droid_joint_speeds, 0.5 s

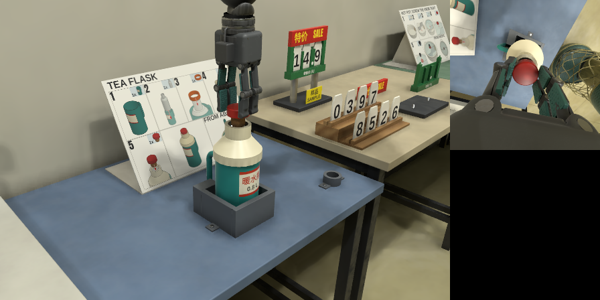R joints 143 40 46 106 -53 -78 146, 687 -216 274, -1 0 -100, -98 18 1, 45. Torso joints 461. Camera 270 486 546, 49 -77 -42, -84 -54 0

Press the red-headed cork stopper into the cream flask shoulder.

[-0.04, 0.01, -0.01, 0.04, -0.05, 0.05, 0.03, 0.69, 0.000]
